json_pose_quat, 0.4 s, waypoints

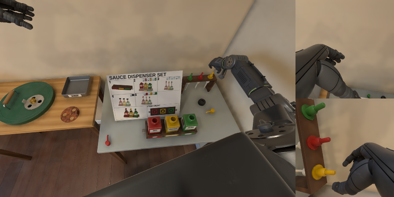R 538 -623 204, 13 -45 -88, 96 26 0, 25, tips 13 14 105, 13 65 105, 5 37 63, -8 34 55, -18 33 50. L 561 142 611, 7 -81 -58, -99 -11 2, 81, tips 13 10 103, 18 -89 104, 3 -89 105, -11 -90 102, -24 -88 86. Base. Head -20 56. Camera 121 -25 767, 52 -19 -83, -34 -94 0
{"right": {"position": [0.538, -0.623, 0.204], "rotation": [0.194, 0.589, 0.771, -0.146], "gripper": 0.025, "thumb": [0.013, 0.014, 0.105], "index": [0.013, 0.065, 0.105], "middle": [0.005, 0.037, 0.063], "ring": [-0.008, 0.034, 0.055], "little": [-0.018, 0.033, 0.050]}, "left": {"position": [0.561, 0.142, 0.611], "rotation": [0.311, 0.666, -0.591, 0.333], "gripper": 0.081, "thumb": [0.013, 0.010, 0.103], "index": [0.018, -0.089, 0.104], "middle": [0.003, -0.089, 0.105], "ring": [-0.011, -0.090, 0.102], "little": [-0.024, -0.088, 0.086]}, "base": [0.000, 0.000, 0.000], "head": [-0.349, 0.976]}

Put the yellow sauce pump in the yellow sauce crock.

{"right": {"position": [0.538, -0.623, 0.180], "gripper": 0.014, "thumb": [0.013, 0.021, 0.105], "index": [0.013, 0.058, 0.105], "ring": [-0.008, 0.033, 0.055], "little": [-0.018, 0.033, 0.051]}}
